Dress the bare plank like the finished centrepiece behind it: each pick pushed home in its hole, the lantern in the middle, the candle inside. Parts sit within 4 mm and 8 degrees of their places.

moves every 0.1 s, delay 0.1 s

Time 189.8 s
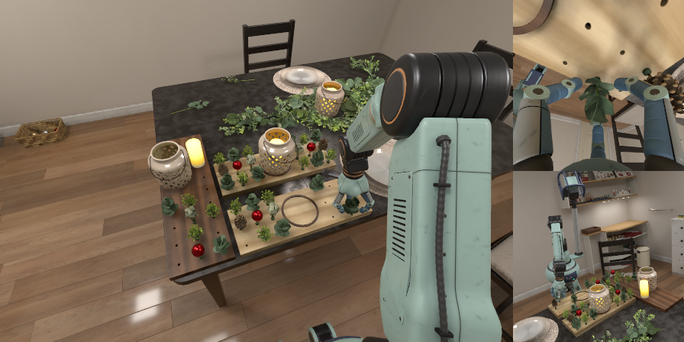C548 R581668364521597489590485541055t500464645i530518646m468517646e557539318 E482548

R500497500t500498501m499501501
R500494500
R500486500m500501500
R499477499
R493468498500501501500
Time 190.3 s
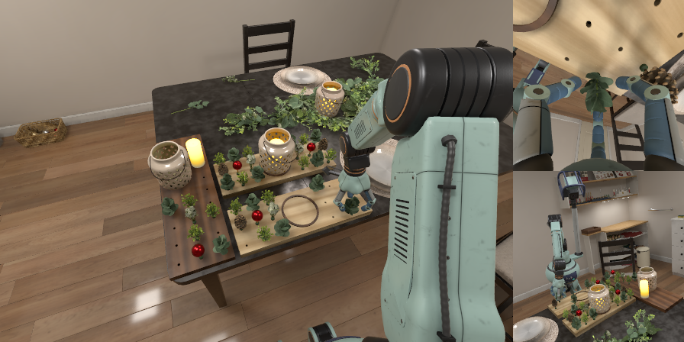C548 R581661364521597489590485541059t500463646i532519647m467518646e556535314 E482548

R484463497501501502500i499499500m501500500
R469469494501501501500t500504499i494496498m506497499
R456478491501502501500t500501500i499499500m501500500
R450487490500502501500t500505499i494496499m506497499
R449493490500502502500t500499501i502501501m498501501
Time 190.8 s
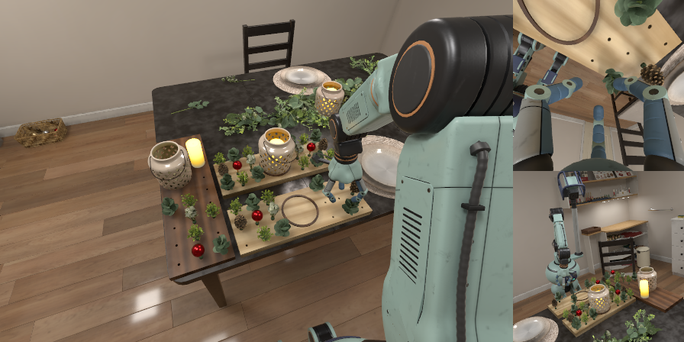C548 R562647360519598490591486539053t500465646i529517646m470517646e549526303 E482548

R449497490501502502500
R448500490501502502500
R447501490501502502500
R448501489501502502500
R448500489501502502500
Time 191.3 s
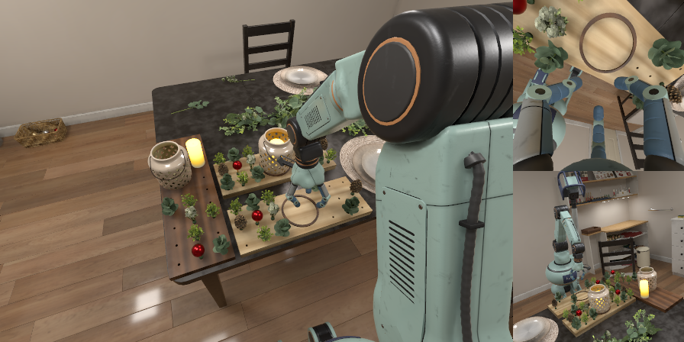C548 R534646353516598492593488535056t500464647i531518647m469518647e538524299 E482548

R448500490500502502500
R447500490500502502500
R448501490501501503500
R448501490501501503500
R448501489501502502500
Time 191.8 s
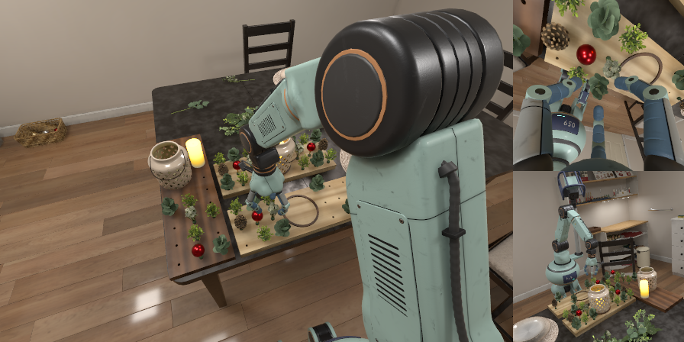C548 R505647347512599492594491532056t500464647i531518647m469518647e528525297 E482548

R447500489501502502500
R449500490501502502500
R448501490501502502500
R448501490501502502500
R448502490501502502500
